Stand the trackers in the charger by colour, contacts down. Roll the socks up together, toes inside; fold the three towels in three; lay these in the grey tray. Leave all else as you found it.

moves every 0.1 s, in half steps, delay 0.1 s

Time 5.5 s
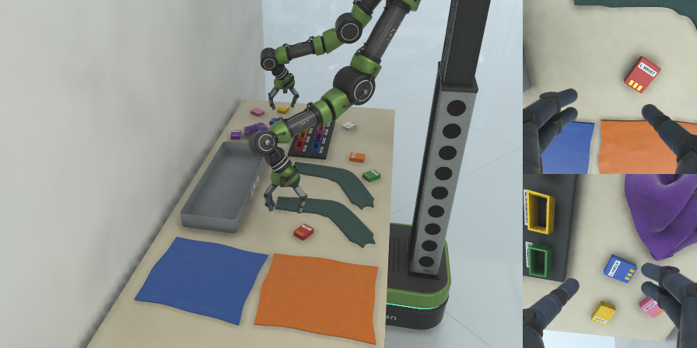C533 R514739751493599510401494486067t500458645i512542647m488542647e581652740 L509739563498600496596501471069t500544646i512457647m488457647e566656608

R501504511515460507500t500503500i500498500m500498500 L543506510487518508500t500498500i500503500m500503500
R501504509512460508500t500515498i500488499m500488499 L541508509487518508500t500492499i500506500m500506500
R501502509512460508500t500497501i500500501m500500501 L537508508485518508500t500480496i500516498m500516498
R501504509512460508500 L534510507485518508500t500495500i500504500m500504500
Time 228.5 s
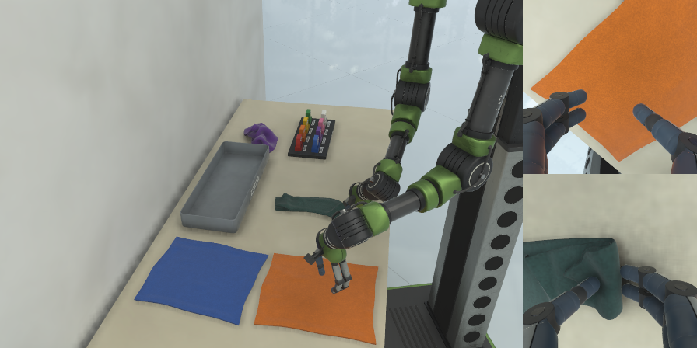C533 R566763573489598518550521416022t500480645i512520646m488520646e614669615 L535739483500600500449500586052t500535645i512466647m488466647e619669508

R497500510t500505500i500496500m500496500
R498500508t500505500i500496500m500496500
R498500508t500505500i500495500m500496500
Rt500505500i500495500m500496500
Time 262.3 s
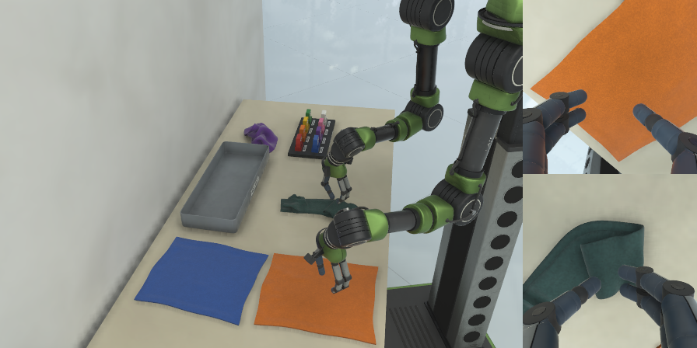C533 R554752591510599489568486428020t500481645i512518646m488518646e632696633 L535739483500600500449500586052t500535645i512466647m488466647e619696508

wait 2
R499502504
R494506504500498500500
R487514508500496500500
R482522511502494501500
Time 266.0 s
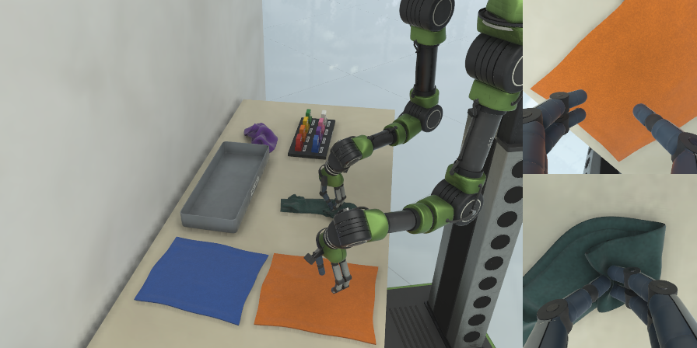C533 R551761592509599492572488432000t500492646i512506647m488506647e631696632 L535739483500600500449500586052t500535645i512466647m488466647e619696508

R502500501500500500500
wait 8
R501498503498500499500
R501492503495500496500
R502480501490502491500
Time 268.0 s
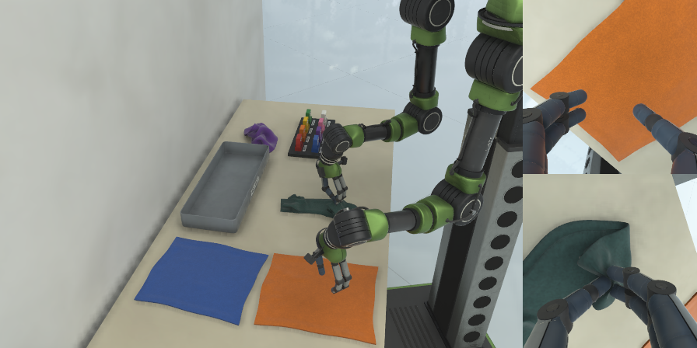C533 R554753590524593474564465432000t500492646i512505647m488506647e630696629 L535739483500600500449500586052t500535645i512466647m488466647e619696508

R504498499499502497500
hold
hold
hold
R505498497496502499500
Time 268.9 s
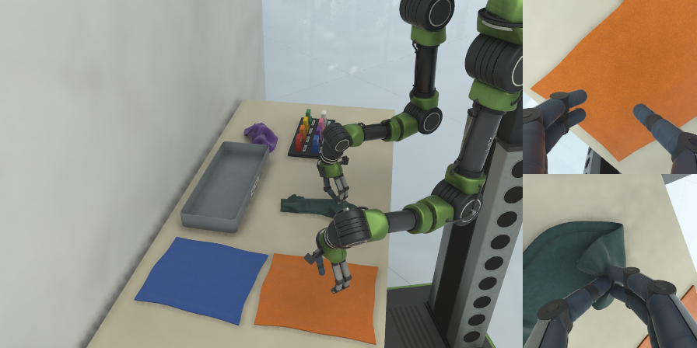C533 R555752588526592470561460432000t500493646i512505647m488506647e630696629 L535739483500600500449500586052t500535645i512466647m488466647e619696508

R533496471483514486500
R530500472485512489500
R524500476489510490500
R518502485
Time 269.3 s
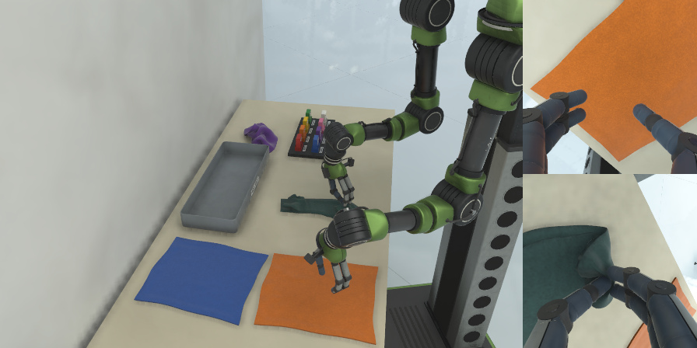C533 R560751583530586460553450432000t500493646i512505647m488506647e631696630 L535739483500600500449500586052t500535645i512466647m488466647e619696508

R512500489495504496500
hold
hold
hold
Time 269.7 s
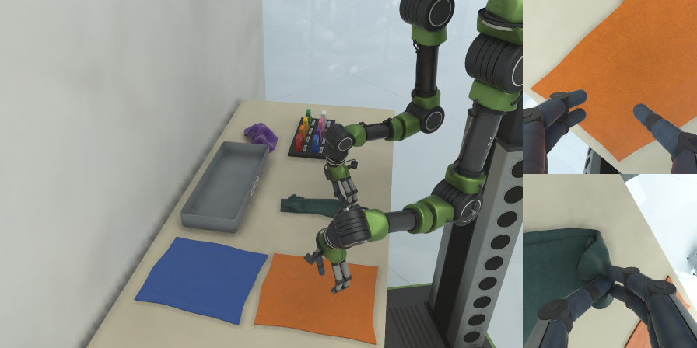C533 R563751581531584456549446432000t500493646i512505647m488506647e632696630 L535739483500600500449500586052t500535645i512466647m488466647e619696508

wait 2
R501504503
R501510503499500497500
R500520506492500493500
R497528510487498489500
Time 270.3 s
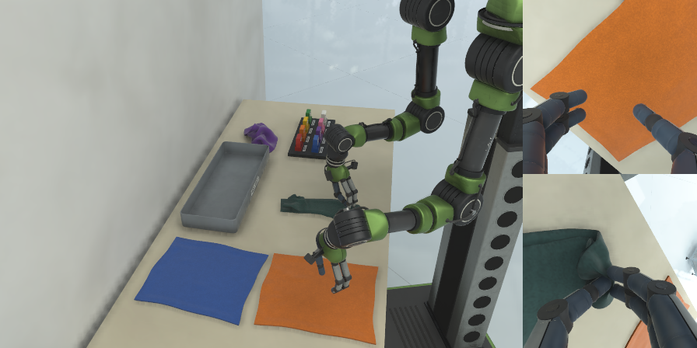C533 R563752581532583455549445432000t500493646i512505647m488506647e632696630 L535739483500600500449500586052t500535645i512466647m488466647e619696508

R493530517480498485500
R487526521476496484500
R484520522478496484500
R485514520481496488500
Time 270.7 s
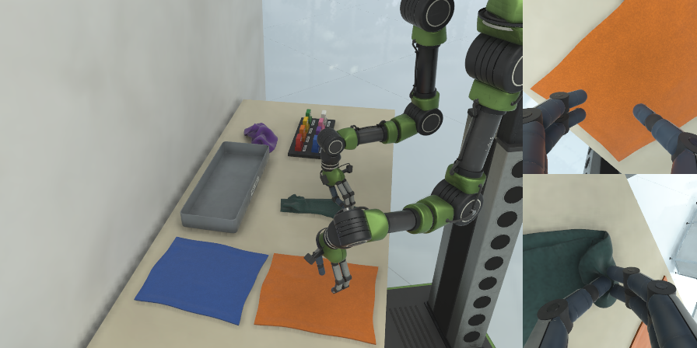C533 R561757583540575447544434440000t500493646i512505647m488506647e630696628 L535739483500600500449500586052t500535645i512466647m488466647e619696508

R489510515488496492500
R490506511491498495500
R496502507497498497500
hold
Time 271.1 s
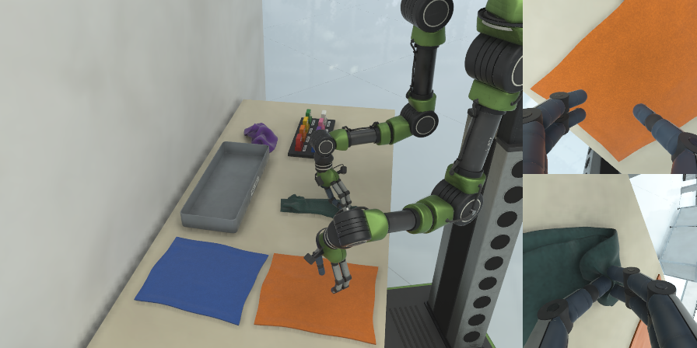C533 R559758585544568442542427446000t500493646i512506647m488506647e626697626 L535739483500600500449500586052t500535645i512466647m488466647e619696508

hold
hold
L502500507t500495500i500505500m500505500
L504500514
L508500528t500495500i500505500m500505500
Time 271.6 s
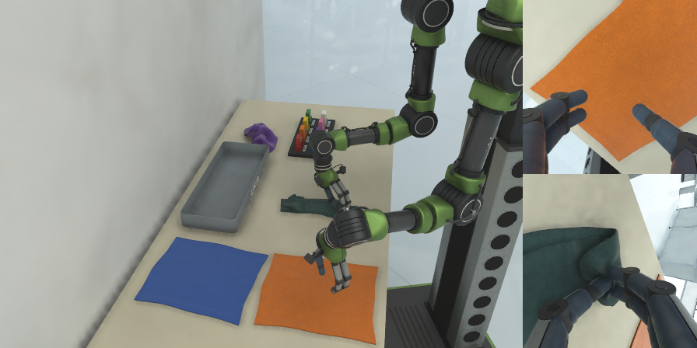C533 R559758586545568442542427446000t500493646i512506647m488506647e625697625 L535739484500600500449500586048t500533645i512468647m488468647e619696508

L512500546501498498500t500495500i500505500m500505500
R502500501 L517502571504498495500t500495500i500505500m500505500
L522504593504498493500t500495500i500505500m500505500
L526508609508498488500t500495500i500505500m500505500
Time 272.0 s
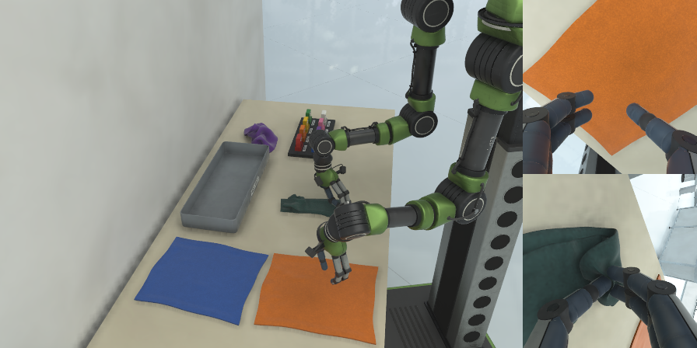C533 R559758586545568442542427446000t500493646i512506647m488506647e625697625 L537739492502600501449500586036t500527645i512474647m488474647e622697510

L528508616512498483500t500495500i500505500m500505500
L527510620516498478500t500495500i500505500m500505500
L527510620519496473500t500495500i500505500m500505500
L527512618522494469500t500495500i500505500m500505500
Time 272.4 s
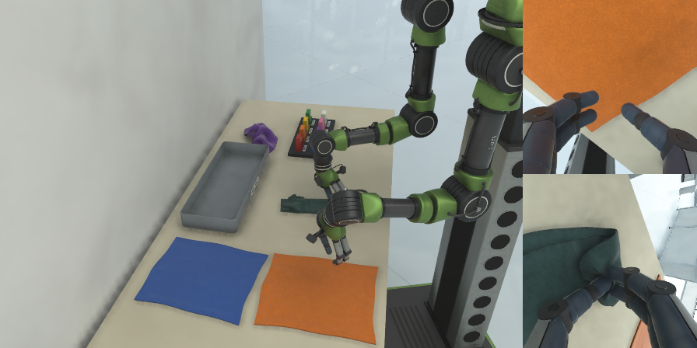C533 R559758586545568442542427446000t500493646i512506647m488506647e625697625 L541741511512599507448500585024t500521645i512480647m488479647e627697513

L526512615524494466500t500495500i500505500m500505500
L525512611526494464500t500495500i500505500m500505500
L524514609526494464500t500495500i500505500m500505500
L523514604526494464500t500495500i500505500m500505500
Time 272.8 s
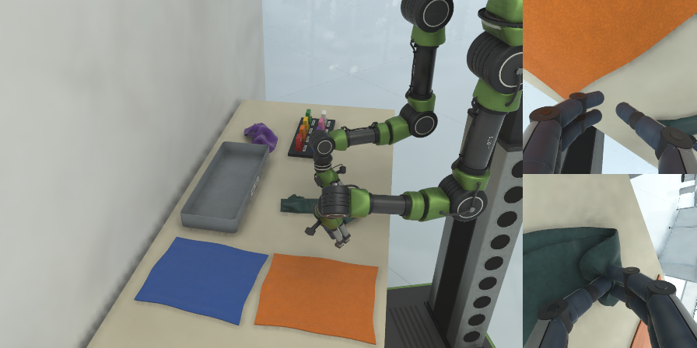C533 R559758586545568442542427446000t500493646i512506647m488506647e625697625 L546743530530593520445500583012t500515645i512486647m488485647e625697513

L523518604524494464500t500495500i500505500m500505500
L525520607524496464500t500495500i500505500m500505500
L525522607523496468500t500495500i500506500m500505500
L524524600518496476500t500496500i500505500m500505500
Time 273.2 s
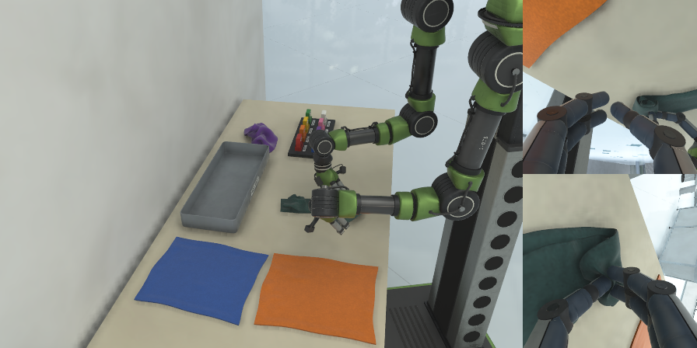C533 R559758586545568442542427446000t500493646i512506647m488506647e625697625 L550746548548581533443500582001t500509645i512491647m488491647e620696514

L523522591511496485500t500498499i500502499m500502499
L521522578t500495498i500504498m500504498
L518520567t500492496i500506497m500506497
L516520555t500492497i500507498m500506498
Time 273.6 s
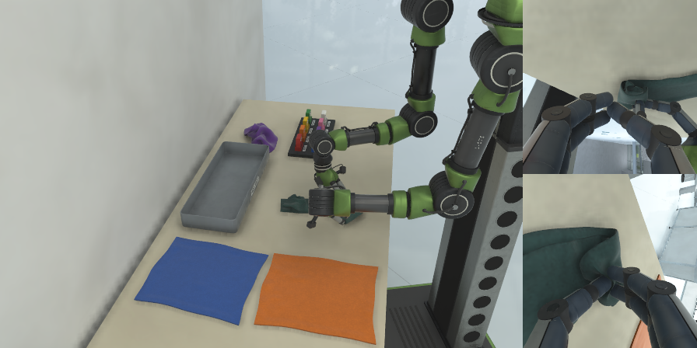C533 R559758586545568442542427446000t500493646i512506647m488506647e625697625 L553749563554575538442501581000t500505645i512495646m488495646e618696516

L512518546t500499500i500502500m500501500
L511518537t500499500
L510514528m500501500
L507510519i500502499
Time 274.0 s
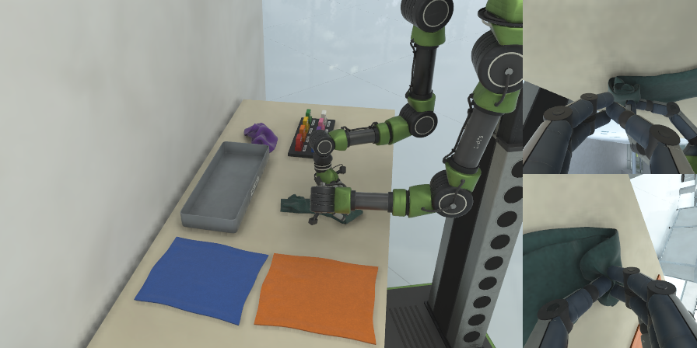C533 R559758586545568442542427446000t500493646i512506647m488506647e625697625 L555753570554574539441501581000t500504645i512496647m488495646e618696517

L505506512
hold
hold
hold
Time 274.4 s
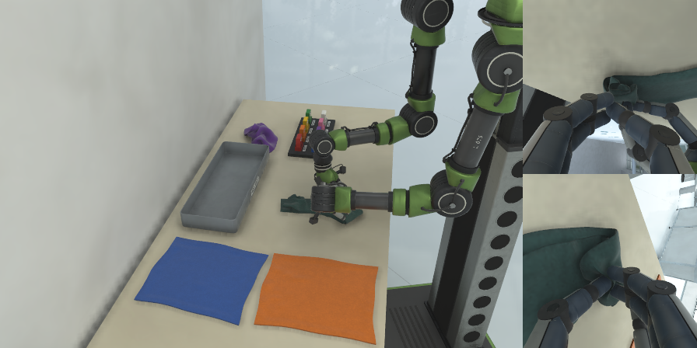C533 R559758586545568442542427446000t500493646i512506647m488506647e625697625 L556754572554574539441501581000t500504645i512496647m488495646e618696517

hold
hold
hold
L503500499
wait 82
L502502501
L504506501
L504514506
L506520508
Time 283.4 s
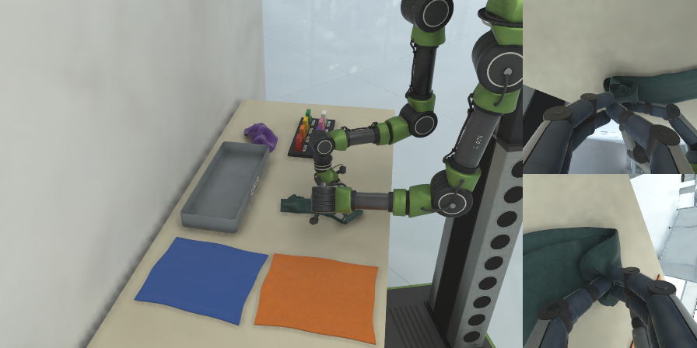C533 R559758586545568442542427446000t500493646i512506647m488506647e625697625 L556754572554574539441501581000t500504645i512496647m488495646e619696517

L506522508502502501500
L506522508
L504516506t500497499i500503499m500503499
L504512506t500494497i500505498m500505498
